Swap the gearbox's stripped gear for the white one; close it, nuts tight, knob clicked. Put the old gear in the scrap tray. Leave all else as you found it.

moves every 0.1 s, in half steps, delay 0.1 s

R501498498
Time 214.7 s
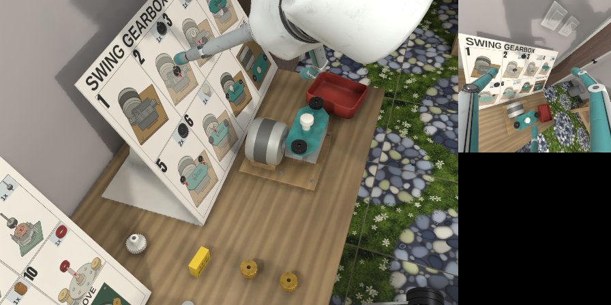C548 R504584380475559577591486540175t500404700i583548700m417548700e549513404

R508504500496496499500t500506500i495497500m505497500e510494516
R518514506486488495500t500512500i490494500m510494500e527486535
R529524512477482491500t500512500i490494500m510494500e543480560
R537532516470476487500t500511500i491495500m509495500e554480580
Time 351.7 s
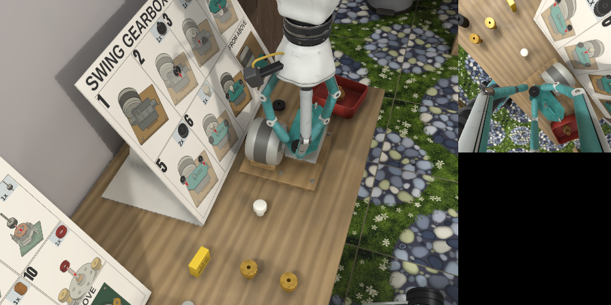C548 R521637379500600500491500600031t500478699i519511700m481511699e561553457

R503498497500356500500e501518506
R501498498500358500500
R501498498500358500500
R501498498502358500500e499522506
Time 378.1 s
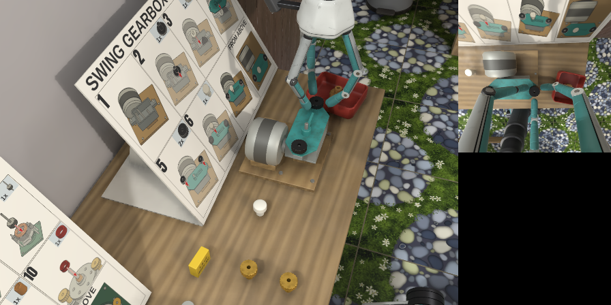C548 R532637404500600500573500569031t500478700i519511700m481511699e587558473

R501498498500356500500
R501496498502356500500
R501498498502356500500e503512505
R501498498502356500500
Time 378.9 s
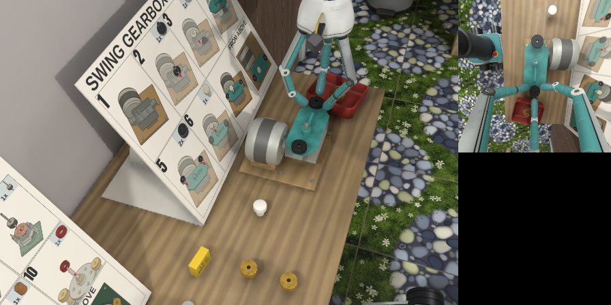C548 R532637404500600500427500568031t500478700i519511700m481511699e587561474

R501496498502356500500e502508501
R501498498502358500500
R501504498500372500500
R501508498500394498500
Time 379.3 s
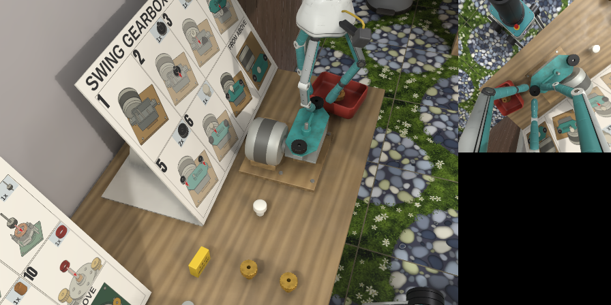C548 R532637404499600500400499494031t500478700i519511700m481511699e586562474

R501508498500430500500
R501504498502462500500
hold
hold
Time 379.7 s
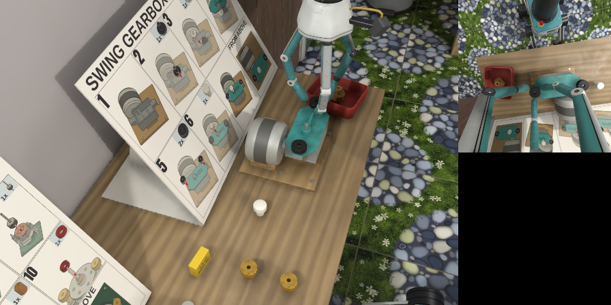C548 R532639404500600500414500449031t500478700i519511700m481511699e586564474

R501498496500500500500
hold
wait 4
R501496498500502500500t500505500i495498500m503498501
R500496498500504500500
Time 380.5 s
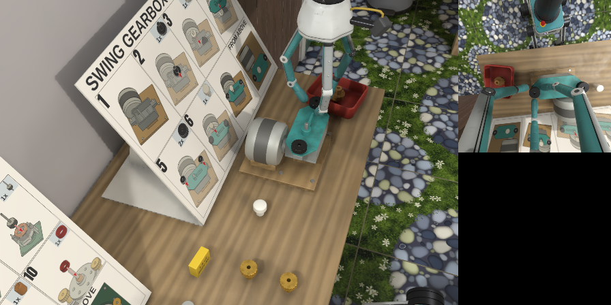C548 R532639404500600500415500447031t500478700i519511700m481511699e586564474

Rt500505500i495497500m504498500
R501498498500506500500t500505500i495497500m505498500
R501498498500510500500t500501500i499500500m505498500
R501498498500516500500m501500500e509496504
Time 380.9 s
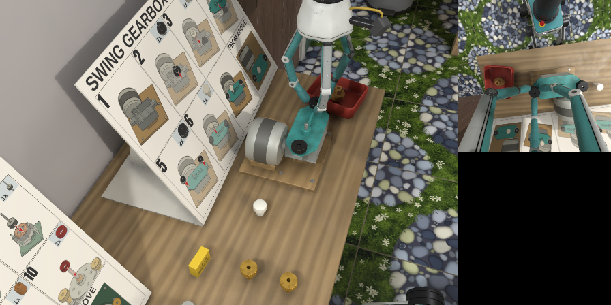C548 R532638404500600500414500449021t500483700i515508700m485509700e586564474

R501498498500536500500t500508497i490494496m508495496
R501498498500558500500t500514495i482490493m514491494
R501498498500590500500t500514495i481490493m515490494
R501498498500616502500m515490494e506494501
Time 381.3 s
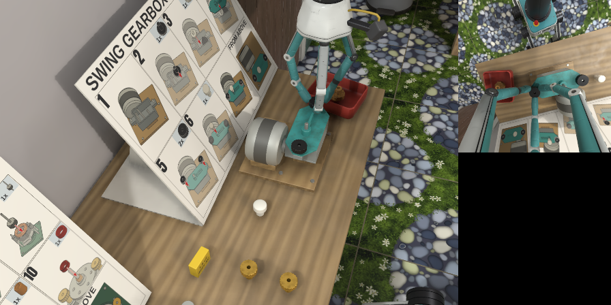C548 R532639404500600500406500465019t500484699i515507700m486509699e586564474

R501498498500634500500i482492493
R501498498500642500500m515489494
R500498498500644500500e507496503
R501498498500644500500i481493493
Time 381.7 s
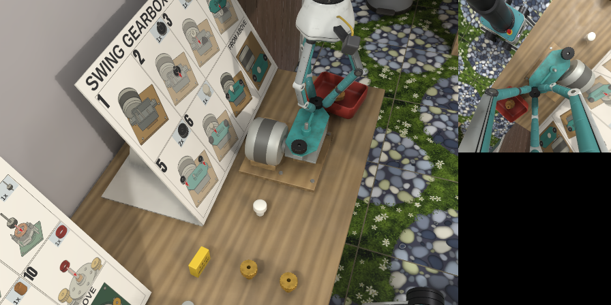C548 R532639404500600500406500533018t500485699i514507700m486509699e586563474

R501496498500644500500t500514495i479492492m517488493e507492503
R501498498500644502500t500513496i481493493m515489494
R501498498500644502500t500514495i479491492m517488492e509492502
R501498498500644500500t500516495i477490491m519486492
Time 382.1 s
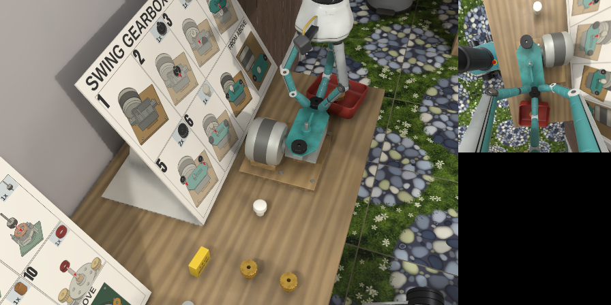C548 R532639404500600500459500591018t500485699i514507700m486508699e586561473

R501496498500646500500t500518494i475489490m522485490e506492501
R501498498500646500500t500515495i478491491m518487492
R503496497500646500500t500513496i481492493m516488493e509492502
R503496497500644500500t500515496i478491492m519487492
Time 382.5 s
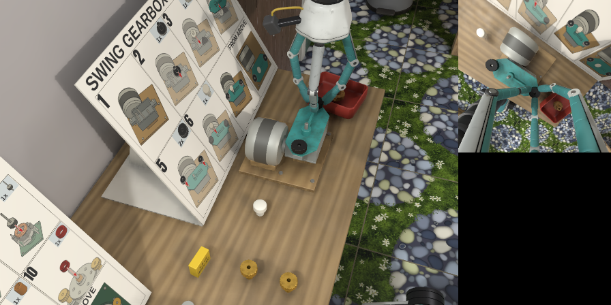C548 R531639404500600500539500592018t500485699i513507699m486508699e586560473

R503498497500644500500t500516494i476490490m521486490e506494501
R503498497500644500500t500518494i475489490m522485490
R503498495500644502500e509490502
R503496495500644502500
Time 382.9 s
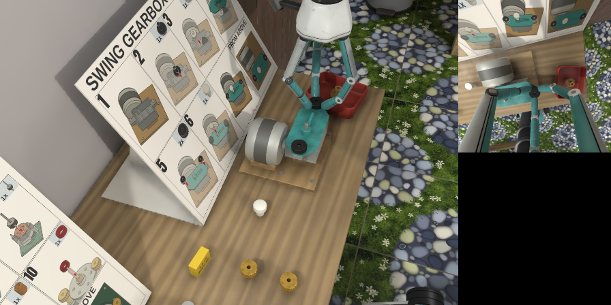C548 R531639404500600500594500535018t500485699i513507699m486508699e587558473

R503496495500644500500
R503496495500644500500e506490501
R501498496500646500500
R501498496500646500500
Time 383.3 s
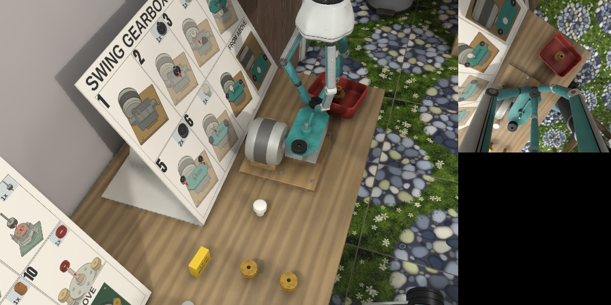C548 R532639404500600500590500455018t500485699i513507699m486508699e587557473

R501496496498646500500e508490498
R501496496498642500500
R501496496500628502500
R501498496500608500500
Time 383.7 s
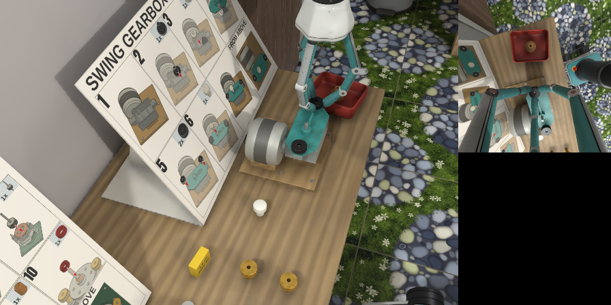C548 R532639404500600500528500404018t500485699i513507699m486508699e587554472

R499498496500572500500t500517494i475490490
hold
hold
hold
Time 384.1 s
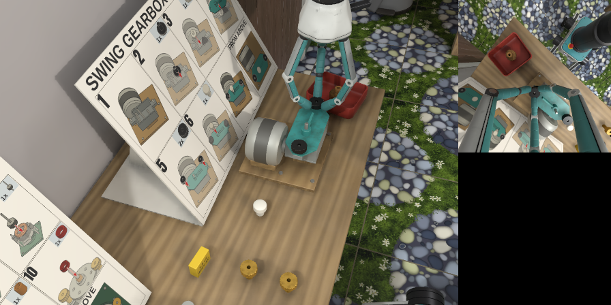C548 R532639404500600500481500402018t500485699i513507699m486508699e587554472

hold
hold
R499496496500494502500t500509498i487495496m511493496
R499494496500484502500t500501500i500500501m500500501
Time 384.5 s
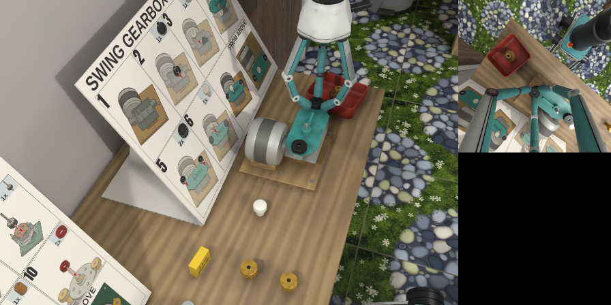C548 R532639404500600500479500402018t500485699i513507699m486508699e587554472

R499492496500462502500t500499500i501500500m499500500
R500488498500436500500t500499499i501501499m499501499e509502504
R500488498500404500500t500499499i501501499m499501499e507506503
R501490498502380500500t500499500i502501500m498502500e508508506
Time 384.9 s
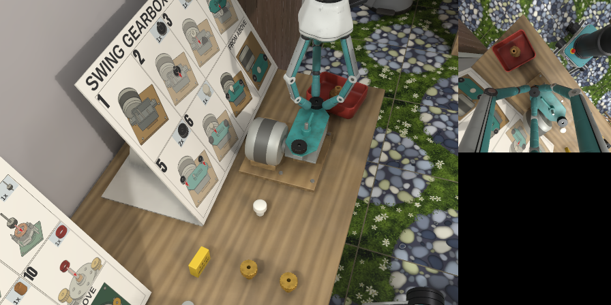C548 R532638404500600500502500400023t500482699i515509700m484508699e587554472

R503496497502364500500t500496500i504502500m497502501e506514507
R501498498502358500500
R501498498500356500500
R501498498500356500500m499501500e505512503
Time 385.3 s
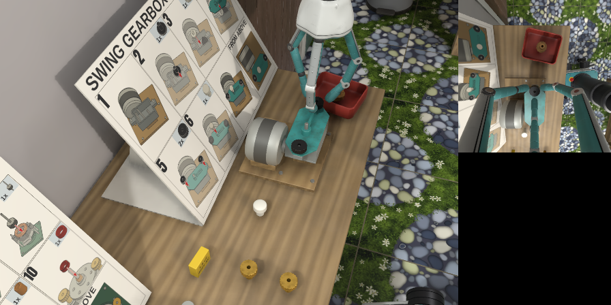C548 R532637404500600500570500429030t500479699i519511700m482510700e587555472

R501498498500356500500
R501498498502356500500
R501498498502356500500
R501498498500354500500e505516505
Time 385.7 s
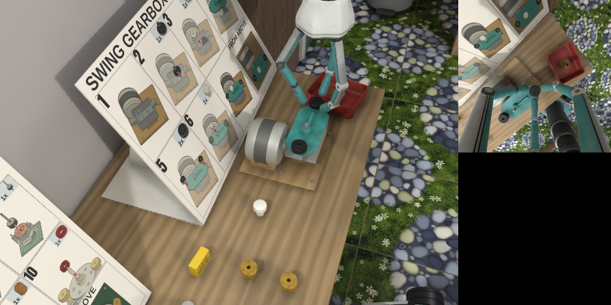C548 R532637404500600500600500502031t500478699i519511700m481511700e587557473

R501496498500354500500
R501496498500354500500e507510504
R501498498500356500500
R501498498500356500500
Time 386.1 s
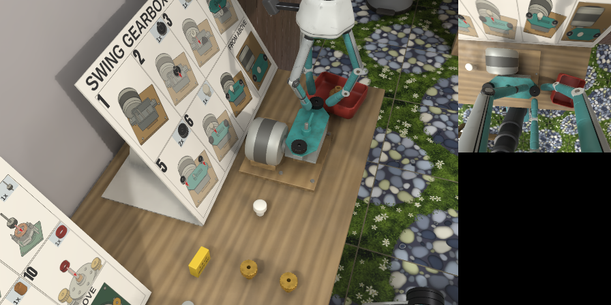C548 R532637404500600500566500575031t500478699i519511700m481511700e587559473

R501498498500356500500e505514503
R501496498500356500500
R501498498502354500500e505506503
R501498498502354500500
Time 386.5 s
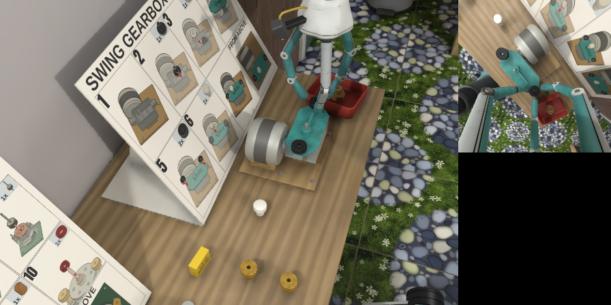C548 R532637404500600500491500600031t500478699i519511700m481511700e587560473

R501498498500354500500
R501498496500356500500e505514505
R501498498500356500500
R501498498500356500500e505510503
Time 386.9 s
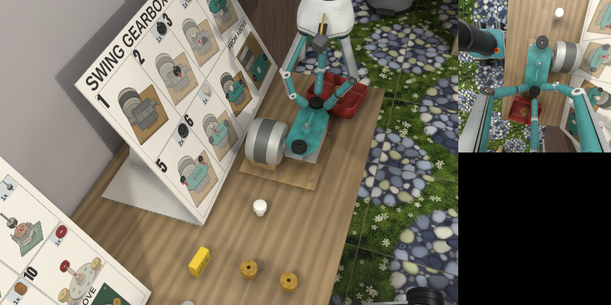C548 R532637404500600500421500561031t500478699i519511700m481511700e586562474

R501496498502356500500
R501498498502358500500
R501504498502370500500e505510505
R501508498500392500500
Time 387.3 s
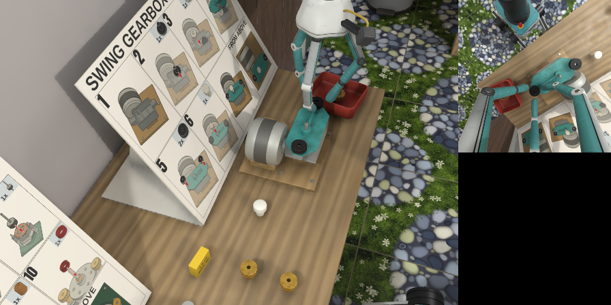C548 R532637404500600500401500485031t500478699i519511700m481511700e586563474

R501506498500428500500
hold
hold
hold
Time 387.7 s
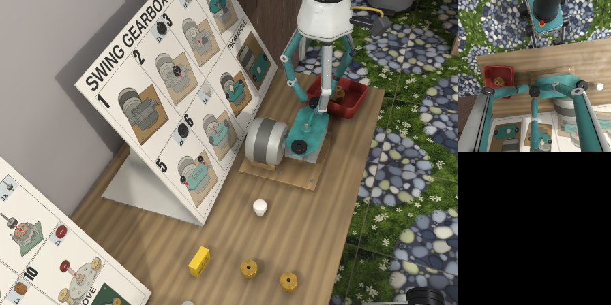C548 R532638404500600500415500448031t500478699i519511699m481511700e586564474

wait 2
R501498498500502500500t500504500i496498500m505497500
R501498498500504500500
R501498498500506500500t500504500i496498500m505497500
R501498498500506500500t500504500i496498500m505497500
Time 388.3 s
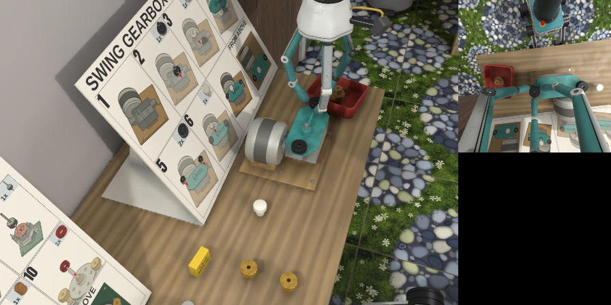C548 R532638404500600500415500448024t500481699i516509700m484509700e586564474

R501498498500510500500i495497500m501500500
R503498497500516500500i495497498m505497498
R501498498500538500500t500509497i487492495m514491494
R501500498500564500500t500516494i479488490m522486490e504496499
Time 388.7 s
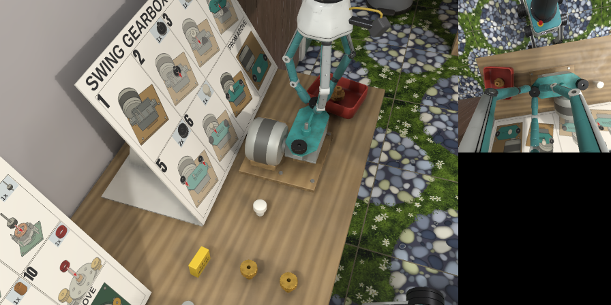C548 R532638404500600500412500453021t500483700i515508700m486509700e586564474

R501498498500598500500t500512495i483491493m518488492
R503498497500624500500i482492493m516488493
R503498497500642500500t500512496m516487493e506492501
R503498497500650500500i482491493
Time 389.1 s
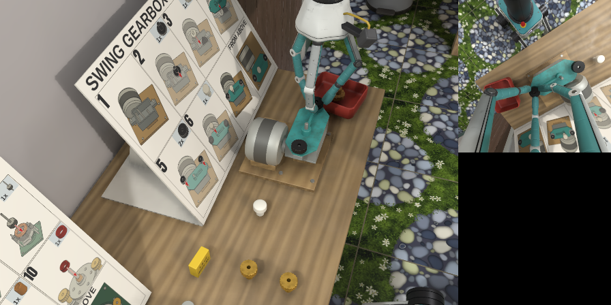C548 R532639404500600500400500498018t500484698i514508699m488509699e586564474

R501496498500652500500t500513496i481490492m518486492
R501498498500654500500t500515495i478488491m520484491e507494503
R501498498500654500500t500517494i476487490m522483489
R501496496500654502500
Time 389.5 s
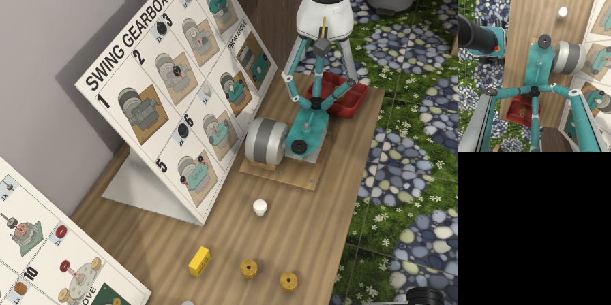C548 R532639404500600500432500574018t500484698i514508699m488509699e586562474

R501496496500654502500i476488490e509494502
R501496498500654502500
R501496498500654500500e508488500
R501498498500654500500
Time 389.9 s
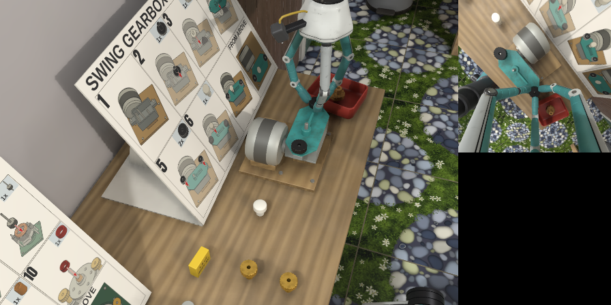C548 R532639404500600500513500599018t500485698i513508699m488508699e586561473

R501498498500656500500
R501498498500656502500m521482490e509494502
R501496498500654502500
R501496498500652500500
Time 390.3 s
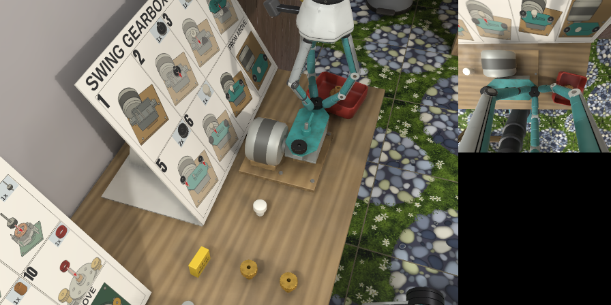C548 R532639404500600500584500553018t500484698i513508699m488508699e587559473

R501498498500646500500e506494501
R501498498500632500500
R501496498500600500500
R501496498500566500500
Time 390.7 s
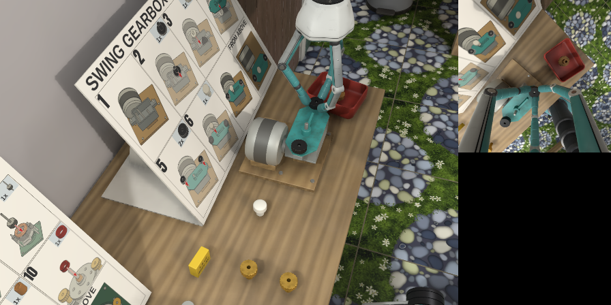C548 R532639404500600500597500474018t500484698i513507699m488508699e587558473

R501496498500542500500
R501498498500530500500i476490490m520480489
R501498498500526502500
R501498498500498500500
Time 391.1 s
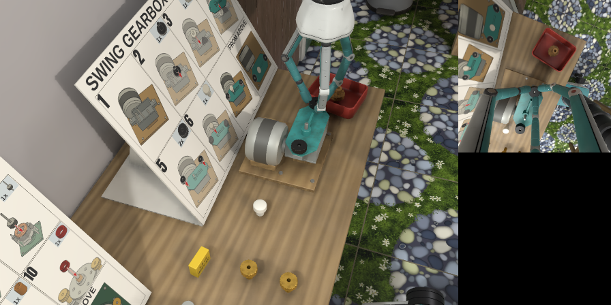C548 R532639404500600500584500445018t500484698i514506699m489509699e587557473

Ri475491490m519479490
hold
hold
hold
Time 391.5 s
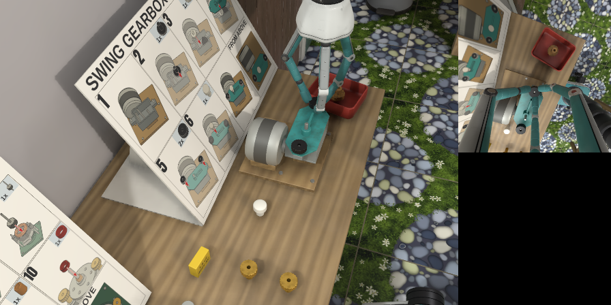C548 R532639404500600500584500446018t500484698i514507699m488508699e587558473

R501498498500498500500t500514495i480492492m516485492
R501498498500496500500t500505499i492497498m506493498
R501498498500494500500t500499500i501500500m499500500
R501494498t500499500i501501500m499501500
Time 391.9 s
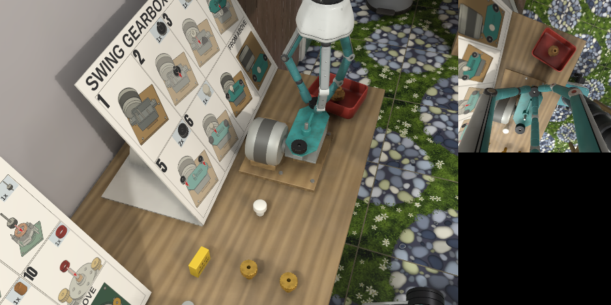C548 R532639404500600500585499447018t500484698i514507699m488508699e587558473

R501478496500496500500t500499500i501501500m498501500
R498458490500496500500t500498500i501501500m498501500
R484444467500488502500t500497500i503502500m497501500
R467444440502480501500m496502500e443462466
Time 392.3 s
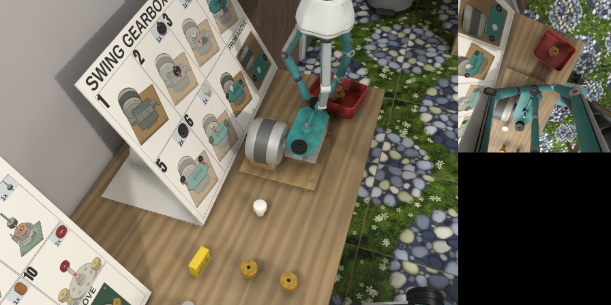C548 R532636404500600499586499449023t500482699i516508699m486510700e587557473

R449458413502474500500i502502500m496501500e409458445
R439476397502468500500t500499501e397462436
R434496388500466500500i501501500e390476427
R434512386500466500500e392490425
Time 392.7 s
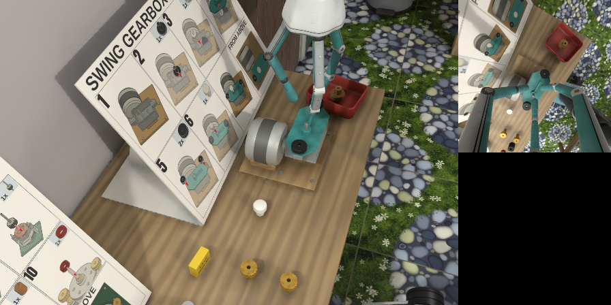C548 R524629392500600501592500461030t500479699i519510700m481511700e574550465

R434528386498466500500e394502418
R437544390499466502500t500499500
R441560399499466502500
R448574412499468502500
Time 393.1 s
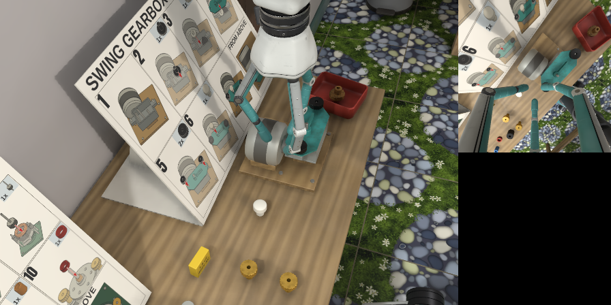C548 R513633374501600501598499480031t500478700i520511700m481511700e555549451

R464578435499474502500
R478572458500482502500
R491548480500490502500
R498524490
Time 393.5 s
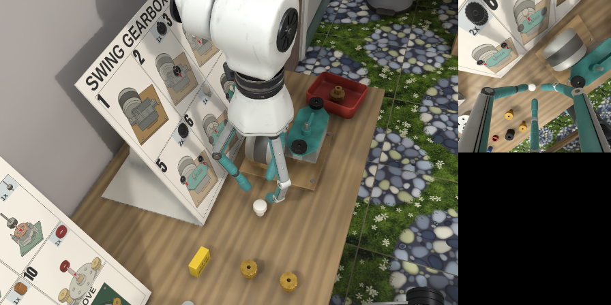C548 R506645363500600501600500495032t500477700i520511700m481511700e543555441

hold
hold
hold
R501512498
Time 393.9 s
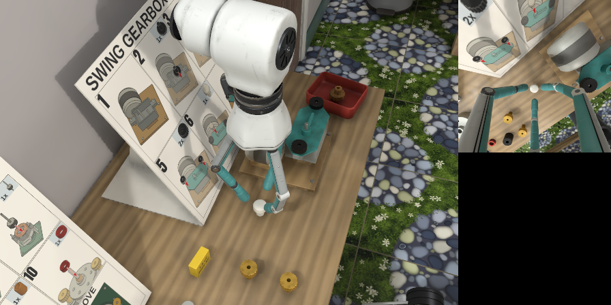C548 R505648362500600501600500497032t500477700i520511700m481511700e542557440

R500526498
R500534498
R500532498
hold
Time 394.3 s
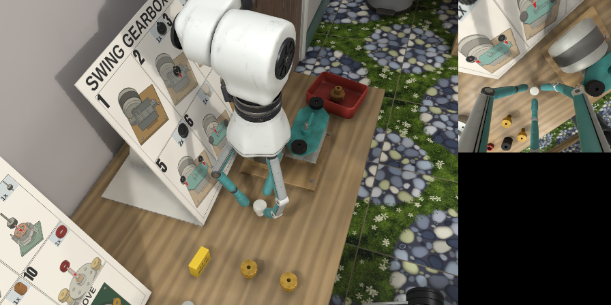C548 R505653362500600501600500497032t500477700i520511700m481511700e541559440

R501510498
hold
hold
hold
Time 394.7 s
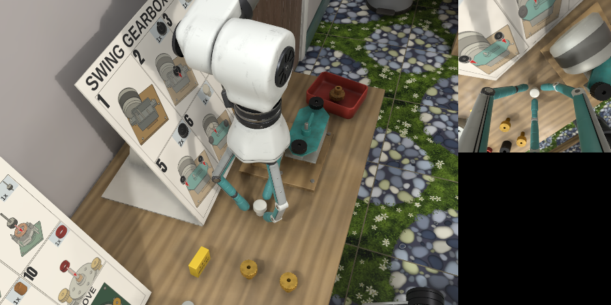C548 R505655362500600501600500497032t500477700i520511700m481511700e541560439

R501498498500498500500t500504500i497499500m503498500
R501498498500496500500t500506500i495498500m504497500
R501498498500494500500t500506500m504497500
R501498498500494500500t500506500i496497500m505497500
R501498498500494500500t500506500i496497500m505498500
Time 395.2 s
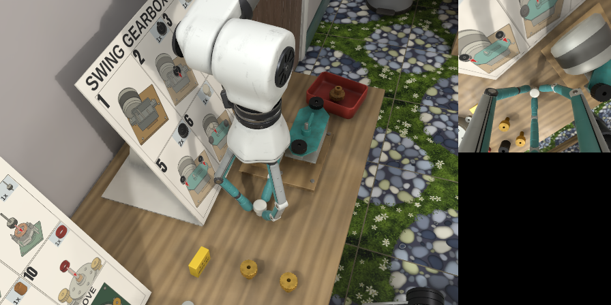C548 R505655362500600500600500500021t500483700i515509700m485508700e541560439

R501498498500494500500t500506500i496497500m505498500
R501498498500494500500t500505498i494496498m506496498
R501496498500494500500t500512495i484491493m515490493
R501484498t500519492i475485488m524485488
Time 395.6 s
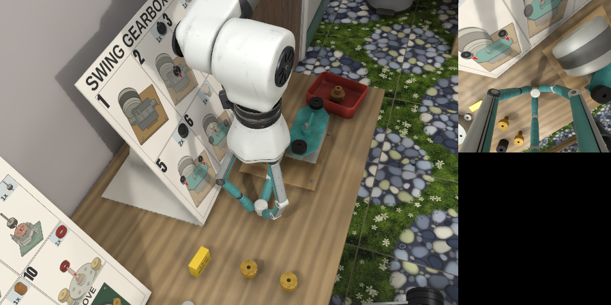C548 R505655362500600500600500503017t500486700i514508700m487508700e541560440

R502464500500502500500t500521491i473485487m526485487
R508434508500504500500t500520492i474485488e523464517
R519410520500506500500m525485488
R534398541500506500500t500518493
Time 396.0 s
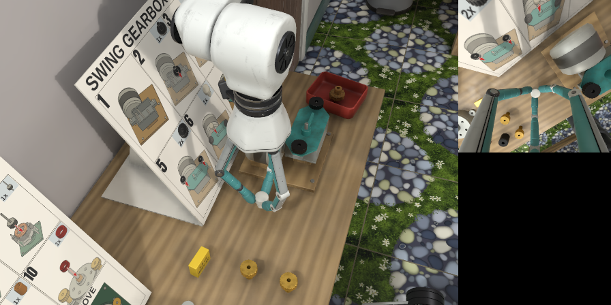C548 R505648362500600500600500503015t500488699i513508699m488507699e542558440

R549400558500506500500
R559410576500506500500
R568424587500506500500
R573444592
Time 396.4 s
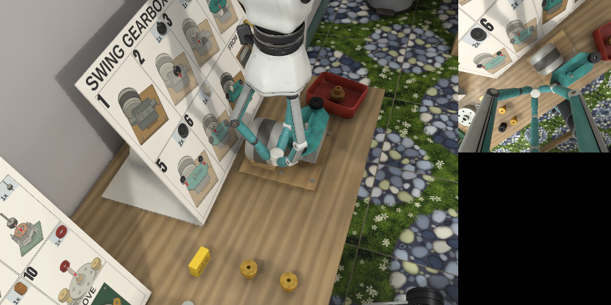C548 R513633372499600500600501499015t500488699i513508699m488507699e552550449

R571466590e600500573
R556492571e579508555
R540510546501500498500e552516539
R522514524
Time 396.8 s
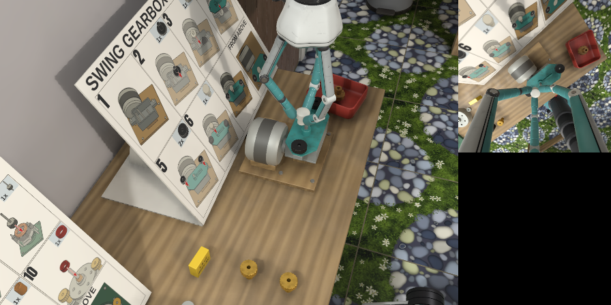C548 R524628387499600499600501498015t500488699i513508699m488507699e569550462

hold
hold
hold
hold
hold
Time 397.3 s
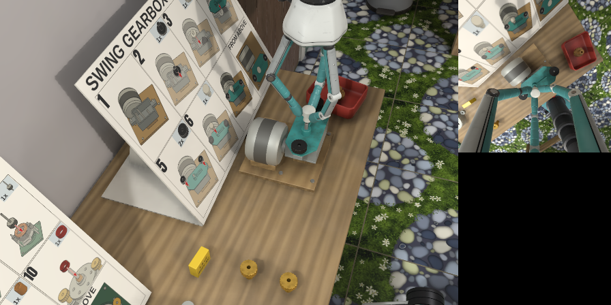C548 R526630389500600500600500498015t500488699i513508699m488507699e572551464

R499500496i474485487m526486488
R499504496
R499508496
R501510498
R501512498
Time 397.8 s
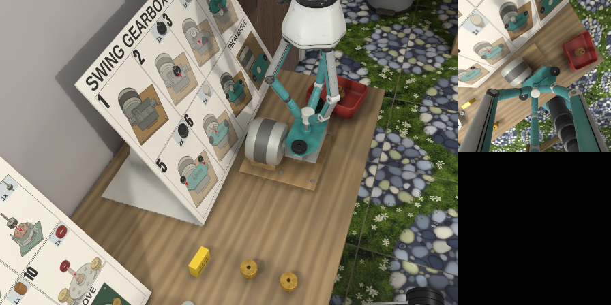C548 R525631389500600500600500498015t500488699i513508699m488507699e571552464

R501512498
R501510498
hold
hold
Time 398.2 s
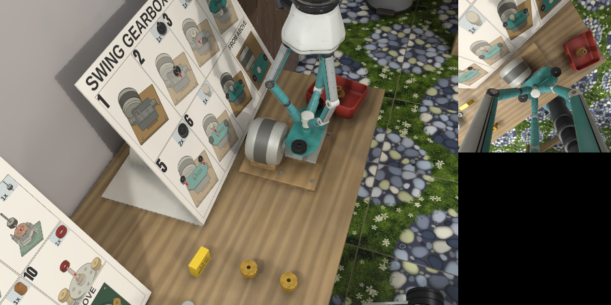C548 R525633389500600500600500498015t500488699i513508699m488507699e571553464

hold
R501502498
R501508498
R501512498
R501514498
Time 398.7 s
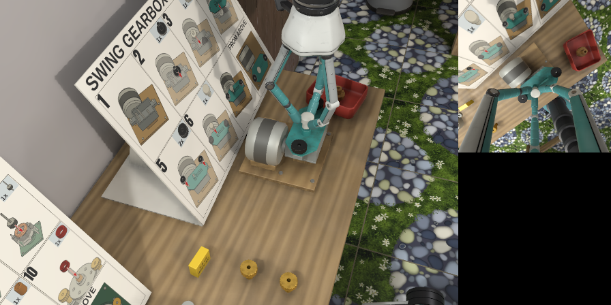C548 R525633389500600500600500498015t500488699i513508699m488507699e571553464

R501514498
R501518498
R502520500
R502520500
